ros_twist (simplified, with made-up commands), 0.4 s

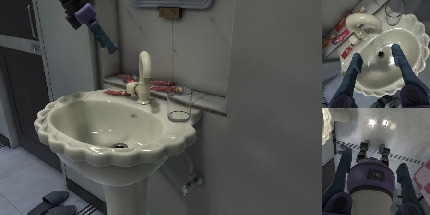R 372 57 1195, 0 0 -100, 0 -100 0, 100. L 419 574 1032, 20 52 -83, 90 -43 -5, 66. Camera 1029 58 1164, -58 72 -39, 78 63 -1

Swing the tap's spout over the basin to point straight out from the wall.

right_twist: {linear: {x: 0.000, y: 0.000, z: 0.000}, angular: {x: 0.00, y: 0.00, z: 0.00}}
right_gripper: {position: 0.100}
left_twist: {linear: {x: 0.099, y: 0.102, z: -0.076}, angular: {x: 0.28, y: -0.07, z: 0.99}}
left_gripper: {position: 0.066}
